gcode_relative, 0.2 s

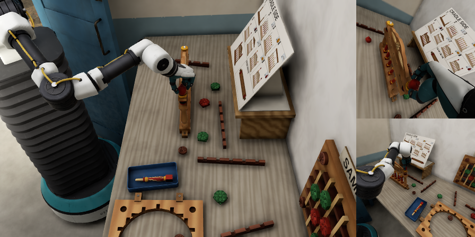R 462 -521 244, -1 -1 -100, 98 18 -1, 28, tips 16 25 124, 24 67 125, 6 69 126, -10 43 56, -22 42 51. Base. Camera 42 -1302 1024, 31 61 -73, 86 -51 -6

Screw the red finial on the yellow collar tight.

G91 G1 X-0.5 Y-0.6 Z-0.6 A-0.1 B0.1 C16.3 S26.9
